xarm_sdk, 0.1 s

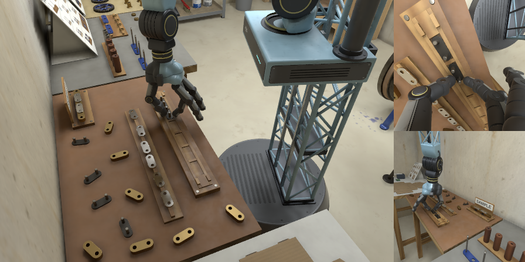R 449 160 45, -4 12 -99, -98 19 6, 16, tips 0 -20 175, 30 103 172, 0 19 178, -30 103 172. Camera 404 949 672, -4 -74 -67, -100 6 -1
arm.set_servo_cartesian([448.9, 159.6, 44.8, 176.4, 6.6, -101.5])
arm.set_gripper_position(89)
arm.move_thumb(0.0, -20.4, 175.2)
arm.move_index(30.3, 103.5, 171.6)
arm.move_middle(0.0, 18.9, 177.9)
arm.move_ring(-30.3, 102.9, 172.1)

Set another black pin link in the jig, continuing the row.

arm.set_servo_cartesian([449.0, 159.3, 44.8, 176.4, 6.6, -101.5])
arm.set_gripper_position(120)
arm.move_thumb(0.0, -23.6, 176.1)
arm.move_index(30.3, 118.5, 161.6)
arm.move_middle(0.0, 20.9, 178.0)
arm.move_ring(-30.3, 121.9, 160.1)
